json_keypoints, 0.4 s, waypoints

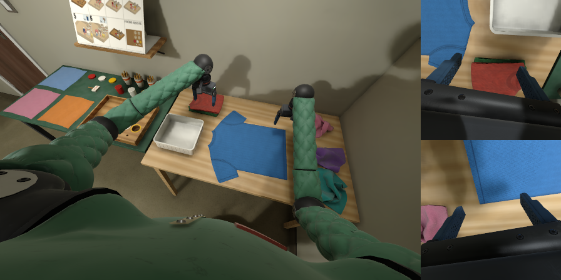R 789 -259 892, 0 -1 -100, -8 100 -1, 100. L 773 201 977, -1 0 -100, 21 98 0, 99. Base. Camera 133 18 1602, 53 13 -84, 23 -97 0
{"right": {"points": [789.6, -258.6, 1012.0, 793.7, -318.9, 892.4, 784.5, -199.7, 891.6]}, "left": {"points": [773.7, 201.0, 1097.2, 785.8, 259.2, 977.2, 760.4, 143.0, 977.3]}, "base": [0.0, 0.0, 0.000]}

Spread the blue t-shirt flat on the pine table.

{"right": {"points": [792.6, -263.2, 1001.9, 802.4, -317.1, 881.9, 783.0, -209.3, 881.8]}, "left": {"points": [794.4, 168.2, 1089.5, 820.2, 217.3, 969.7, 768.6, 120.1, 969.3]}, "base": [0.0, 0.2, 0.000]}
